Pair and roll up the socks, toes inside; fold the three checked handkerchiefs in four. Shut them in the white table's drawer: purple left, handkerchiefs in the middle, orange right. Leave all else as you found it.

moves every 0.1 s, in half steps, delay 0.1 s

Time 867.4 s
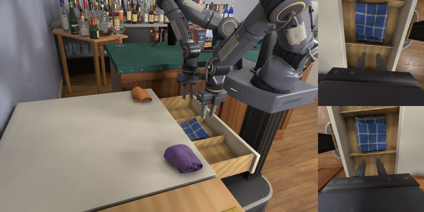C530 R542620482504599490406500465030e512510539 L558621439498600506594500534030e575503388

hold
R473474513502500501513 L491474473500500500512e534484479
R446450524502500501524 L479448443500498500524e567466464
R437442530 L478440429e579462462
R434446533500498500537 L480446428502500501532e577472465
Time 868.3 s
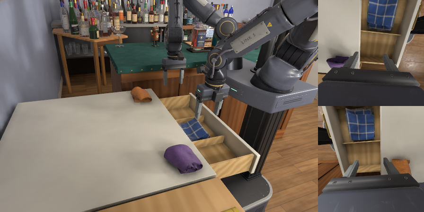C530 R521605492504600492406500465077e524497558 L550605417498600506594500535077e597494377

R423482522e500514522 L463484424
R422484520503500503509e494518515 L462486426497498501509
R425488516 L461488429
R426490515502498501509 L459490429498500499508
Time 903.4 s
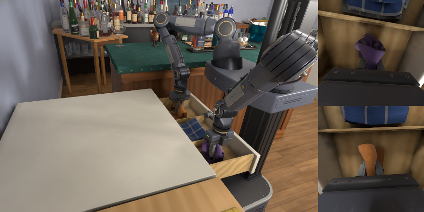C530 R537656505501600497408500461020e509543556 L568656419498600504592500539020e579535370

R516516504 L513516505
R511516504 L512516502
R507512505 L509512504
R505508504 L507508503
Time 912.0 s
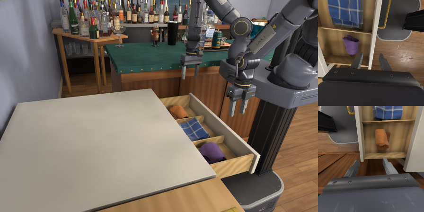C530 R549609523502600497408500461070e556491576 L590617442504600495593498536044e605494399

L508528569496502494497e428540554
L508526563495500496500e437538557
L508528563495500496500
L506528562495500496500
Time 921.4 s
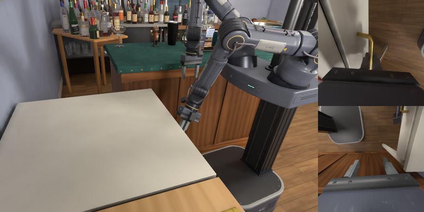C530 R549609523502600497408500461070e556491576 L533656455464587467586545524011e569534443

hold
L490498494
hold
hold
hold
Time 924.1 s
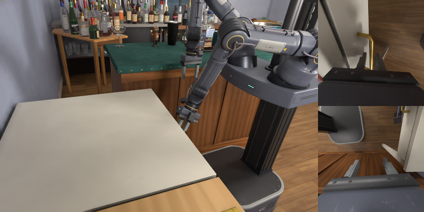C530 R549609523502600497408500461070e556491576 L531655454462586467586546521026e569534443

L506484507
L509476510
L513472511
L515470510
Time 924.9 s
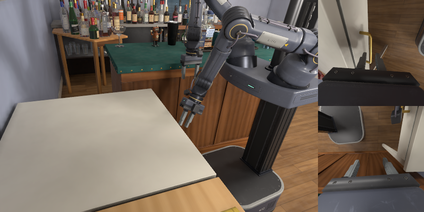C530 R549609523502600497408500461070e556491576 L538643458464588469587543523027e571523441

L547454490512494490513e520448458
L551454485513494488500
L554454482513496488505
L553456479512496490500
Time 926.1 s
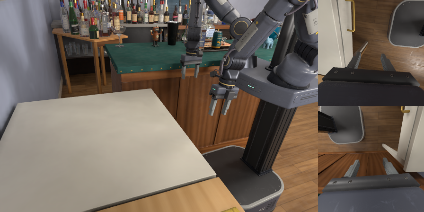C530 R549609523502600497408500461070e556491576 L572616438489599493592512537064e600491408

L552470443510500491504
L550472442510498491500
L549474439510498491500
L538480450507500492500
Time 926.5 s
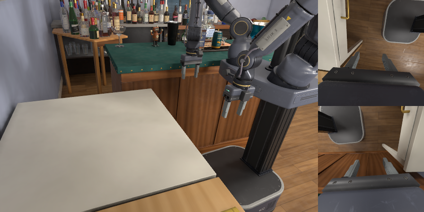C530 R549609523502600497408500461070e556491576 L582610426496600501592503539068e618486397

L526488465504500495500
L513494483503500497500
L507498494501500498503
hold
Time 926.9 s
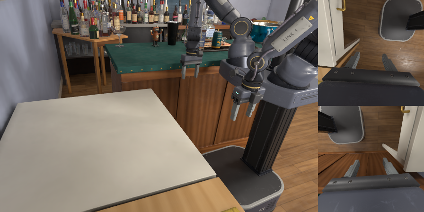C530 R549609523502600497408500461070e556491576 L586608421498600504592500539068e624485394

hold
hold
hold
hold
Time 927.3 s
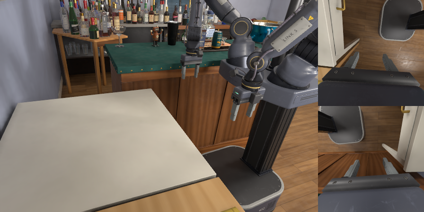C530 R549609523502600497408500461070e556491576 L586608421499600503592500539071e624485394

hold
hold
hold
hold
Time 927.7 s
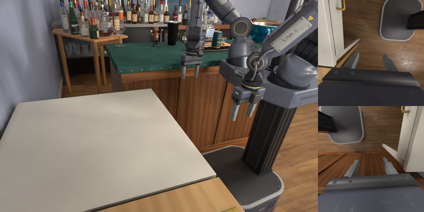C530 R549609523502600497408500461070e556491576 L586608421499600503592500539071e624485394

hold
hold
hold
hold
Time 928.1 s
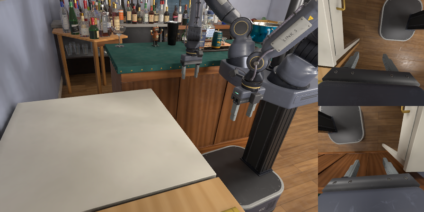C530 R549609523502600497408500461070e556491576 L586608421499600503592500539071e624485394

done
